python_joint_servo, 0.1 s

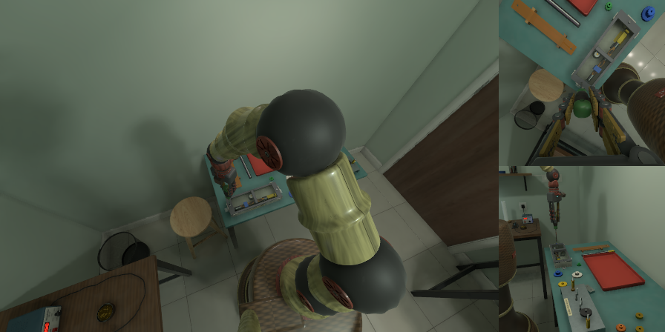R joints -29 5 35 106 0 35 -113, 439 223 970, 0 -1 -100, -62 -79 1, 31. Torso joints 262. Base. Camera 46 184 1741, 55 -8 -83, -15 -99 0
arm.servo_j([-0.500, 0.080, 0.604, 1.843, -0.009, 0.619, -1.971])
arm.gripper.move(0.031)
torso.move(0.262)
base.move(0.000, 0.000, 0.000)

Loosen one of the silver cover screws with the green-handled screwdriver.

arm.servo_j([-0.500, 0.074, 0.606, 1.849, -0.011, 0.627, -1.427])
arm.gripper.move(0.000)
